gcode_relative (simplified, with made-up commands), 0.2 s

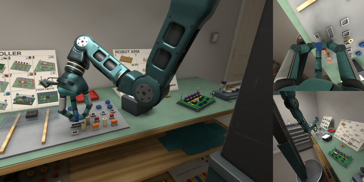R 342 263 83, 0 0 -100, 54 -84 0, 14, tips 0 -15 151, 15 9 152, -12 7 151. Base. Camera -167 290 365, 83 -43 -36, -45 -89 3

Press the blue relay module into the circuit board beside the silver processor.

G91 G1 X10.7 Y-36.0 Z30.1 A0.5 B-0.5 C-12.6 S0.5
M100 (thumb) 0.5 1.1 -0.6
M100 (index) -2.0 -2.0 -2.0
M100 (middle) 1.9 -1.0 -1.9
